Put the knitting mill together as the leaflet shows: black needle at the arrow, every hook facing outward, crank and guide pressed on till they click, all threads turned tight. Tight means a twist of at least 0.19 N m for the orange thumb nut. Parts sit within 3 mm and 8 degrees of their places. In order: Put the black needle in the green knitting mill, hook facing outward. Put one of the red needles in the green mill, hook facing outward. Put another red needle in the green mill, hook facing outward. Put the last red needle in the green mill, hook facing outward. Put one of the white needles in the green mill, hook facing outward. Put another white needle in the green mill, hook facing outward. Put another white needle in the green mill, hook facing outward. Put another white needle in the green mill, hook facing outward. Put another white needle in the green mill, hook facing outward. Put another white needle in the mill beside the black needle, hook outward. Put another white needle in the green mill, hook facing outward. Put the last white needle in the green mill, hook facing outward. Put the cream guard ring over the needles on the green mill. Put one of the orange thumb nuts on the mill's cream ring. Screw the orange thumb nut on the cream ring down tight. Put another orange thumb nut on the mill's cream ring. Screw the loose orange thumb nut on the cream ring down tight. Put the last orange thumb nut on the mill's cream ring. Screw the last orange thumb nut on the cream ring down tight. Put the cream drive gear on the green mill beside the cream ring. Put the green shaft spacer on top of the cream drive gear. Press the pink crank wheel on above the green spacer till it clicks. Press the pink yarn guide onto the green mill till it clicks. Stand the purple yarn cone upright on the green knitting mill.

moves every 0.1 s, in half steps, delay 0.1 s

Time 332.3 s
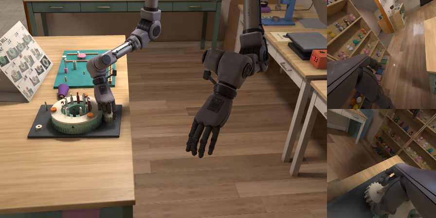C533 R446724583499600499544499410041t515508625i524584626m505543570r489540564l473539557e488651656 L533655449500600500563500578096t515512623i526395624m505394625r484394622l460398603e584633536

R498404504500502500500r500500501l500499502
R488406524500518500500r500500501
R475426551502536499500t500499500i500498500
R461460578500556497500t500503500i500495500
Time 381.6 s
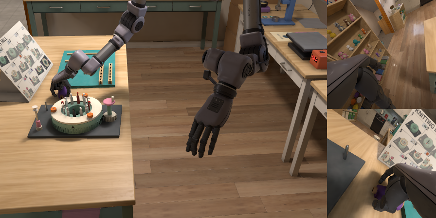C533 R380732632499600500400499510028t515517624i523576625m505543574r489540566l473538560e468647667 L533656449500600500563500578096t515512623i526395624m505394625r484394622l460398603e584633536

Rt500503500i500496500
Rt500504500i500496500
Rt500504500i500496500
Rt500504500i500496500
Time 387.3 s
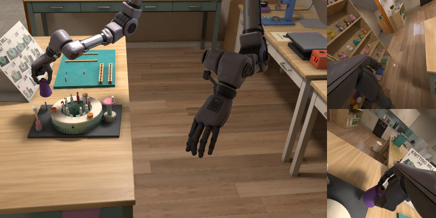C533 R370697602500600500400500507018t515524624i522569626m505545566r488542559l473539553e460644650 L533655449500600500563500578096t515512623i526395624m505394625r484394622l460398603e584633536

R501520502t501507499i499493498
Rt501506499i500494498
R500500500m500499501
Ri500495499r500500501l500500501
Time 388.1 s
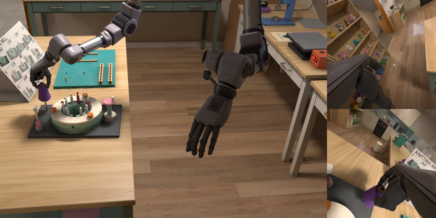C533 R370700599500600499400500507018t515524624i522569625m505544567r488542560l473539554e460644647 L533656449500600500563500578096t515512623i526395624m505394625r484394622l460398603e584633536

R500504500496500501500
R501508502492500503500
R501508502492500503500
R501510502494500502500
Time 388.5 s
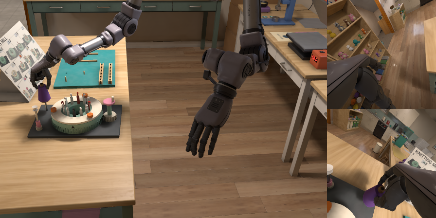C533 R370701599498600496400499507018t515524624i522569625m505544567r488542560l473539554e461644648 L533655449500600500563500578096t515512623i526395624m505394625r484394622l460398603e584633536

R500508500
R500510500
R500510500
R499508498
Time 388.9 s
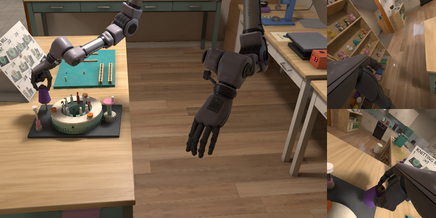C533 R370703599498600494400498507018t515524624i522569625m505544567r488542560l473539554e461645649 L533655449500600500563500578096t515512623i526395624m505394625r484394622l460398603e584633536

R500508500
R500510500
R500510500
R499506498
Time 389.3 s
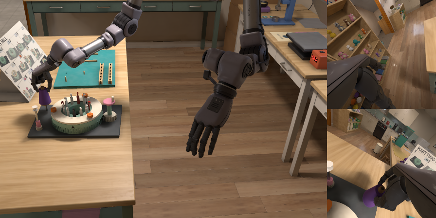C533 R370705599498600494400498507018t515524624i522569625m505544567r488542560l473539554e461644648 L533656449500600500563500578096t515512623i526395624m505394625r484394622l460398603e584633536

hold
hold
hold
R500520500
R501538502
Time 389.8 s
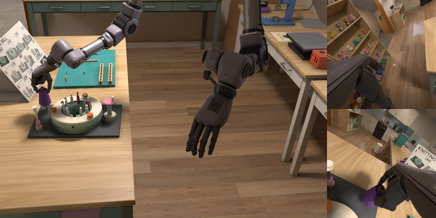C533 R370706599498600494400498507018t515524624i522569625m505544567r488542560l473539554e461644648 L533656449500600500563500578096t515512623i526395624m505394625r484394622l460398603e584633536

R503540500
R500530500t500506499i499494499
R499522498t500505499
R500516500
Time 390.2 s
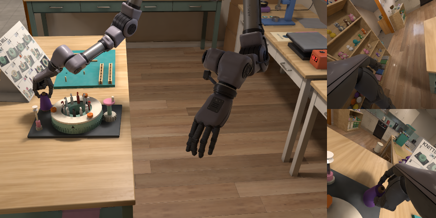C533 R370713599498600494400499507018t515524624i522569625m505544567r488542560l473539554e461644645 L533656449500600500563500578096t515512623i526395624m505394625r484394622l460398603e584633536

R500510500
hold
Rt502507499
Rt502508499i500493498m500500499r500500499l500500499
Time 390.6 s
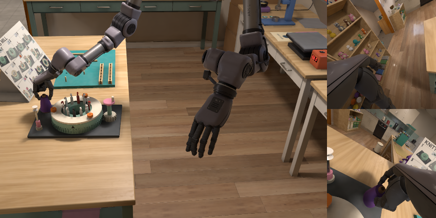C533 R370715599498600494400498507018t514523624i522568626m505544567r488542560l473539554e460643644 L533656449500600500563500578096t515512623i526395624m505394625r484394622l460398603e584633536

Rt501507499i499495499
Rt500502500i500498500
Rt500499500i500501500m500500501r500500501l500500501
Rm500500501r500500501
Rt500499500i500501500
Rt500499500i500501500
Rt500497500i500503500
Rt500495500i500505500
Rt500497500m500500501r500500501l500500501
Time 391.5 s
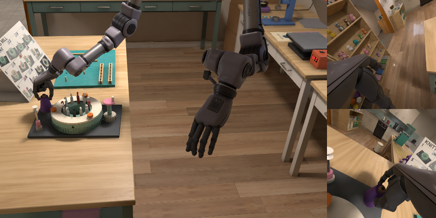C533 R370716599498600494400498507021t514521624i523571626m505544567r488542560l473539554e460643644 L533656449500600500563500578096t515512623i526395624m505394625r484394622l460398603e584633536

Rt501499500m500500504r500499504l500499503
R500496500m500500505r500499505l500499504
R500478500m500500505r500499504
R502458503l500500502
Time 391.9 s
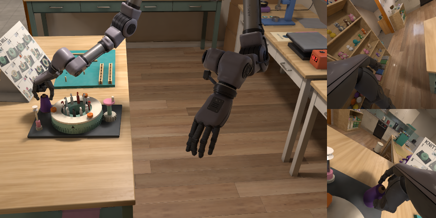C533 R370715599498600494400498507026t515518624i523575626m505543571r489541563l473538557e460644644 L533655449500600500563500578096t515512623i526395624m505394625r484394622l460398603e584633536

R520434510m500500502r500499501
R545418517t500498500i500501500r500500501
R578416525t500495500i500505500r500500501
R598426532t500492500i501508500
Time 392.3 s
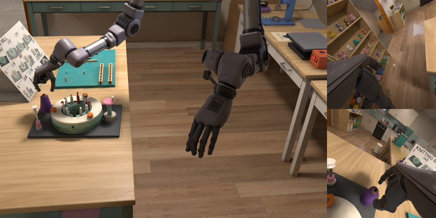C533 R374702601497600494400498507026t515518624i523575626m505543574r489540565l473538559e465646652 L533655449500600500563500578096t515512623i526395624m505394625r484394622l460398603e584633536

R613432539t500493500i501507500
R611434540
R600440535
R583450528
